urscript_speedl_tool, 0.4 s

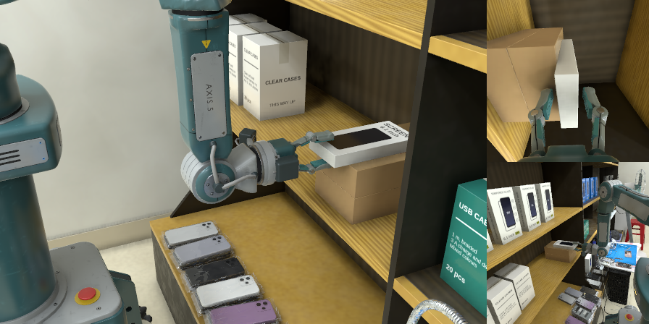R 128 377 772, 92 0 39, -1 -100 1, 36. Camera 488, -1 46 89, 100 1 0

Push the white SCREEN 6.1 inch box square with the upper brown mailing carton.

speedl(in_tool([0.004, 0.001, -0.001, 0.00, 0.00, 0.00]), a=5)
rq_move(123)
